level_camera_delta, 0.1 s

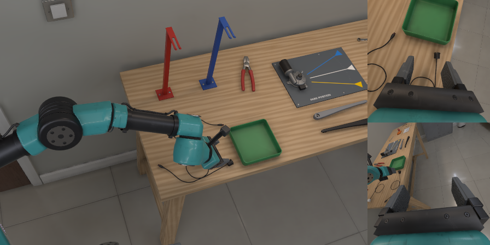R 81 1055 211, 85 37 38, 36 13 -92, 94. L 215 1188 607, 61 71 36, 44 8 -89, 62. Camera 1267, 7 85 52, 100 -8 0

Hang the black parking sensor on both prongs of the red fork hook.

R500500500500500500500 L533510500492495500500
